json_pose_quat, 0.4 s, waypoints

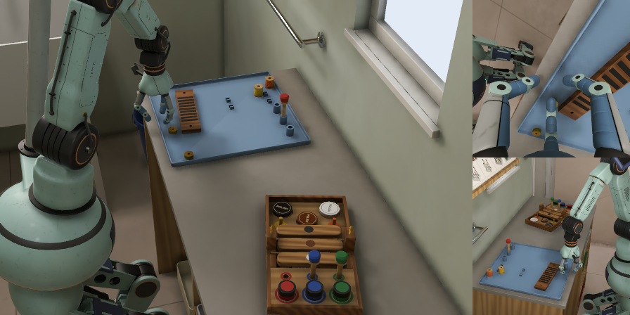R 233 251 41, 1 0 -100, 100 -3 1, 44, tips 0 -30 146, 26 15 147, -26 15 147. Base. Camera -55 -1416 1189, 24 75 -61, 95 -30 0
{"arm": {"position": [0.233, 0.251, 0.041], "rotation": [0.002, 0.718, 0.696, 0.002], "gripper": 0.044, "thumb": [0.000, -0.030, 0.146], "index": [0.026, 0.015, 0.147], "middle": [-0.026, 0.015, 0.147]}, "base": [0.000, 0.000, 0.000]}

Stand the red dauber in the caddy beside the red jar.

{"arm": {"gripper": 0.033, "thumb": [0.000, -0.025, 0.146], "index": [0.022, 0.012, 0.147], "middle": [-0.021, 0.012, 0.147]}}
